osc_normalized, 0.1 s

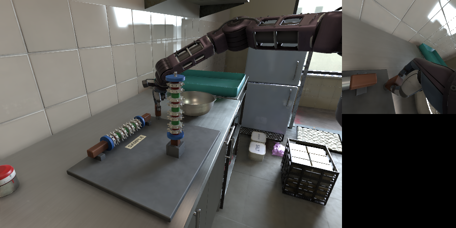R 644 -279 72, 0 0 -100, 66 -75 0, 11, tips 13 23 104, 13 54 105, 6 38 53, -8 35 48, -18 34 44. Base. Camera 284 401 372, 37 -84 -40, -92 -40 -1

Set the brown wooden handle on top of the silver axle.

[-0.005, 0.000, 0.042, 0.000, 0.000, 0.000, 1.00, 0.000, 0.000, 0.000, 0.000, 0.000, 0.000, 0.000, 0.000, 0.000, -0.006, 0.005, -0.004, -0.002, 0.005, -0.007, 0.000, 0.000, 0.000]
